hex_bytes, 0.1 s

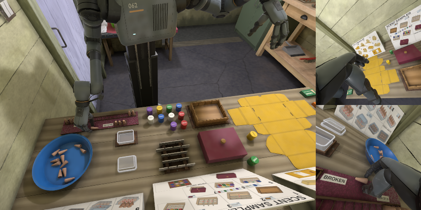R -369 708 408, 1 100 2, -18 2 -98, 11, tips 16 26 123, 25 65 126, 6 44 70, -13 41 62. L 442 325 615, 1 100 -1, -50 1 86, 96, tips 17 13 122, 29 -106 123, 6 -107 125, -18 -107 121. Base. Camera 1551, 0 78 62, 100 1 0

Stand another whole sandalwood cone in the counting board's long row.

8297F47FE7E662B7ECDF5800800800800800800800800800800800800800800800800800800000800800800800800800800800800800800800800800800
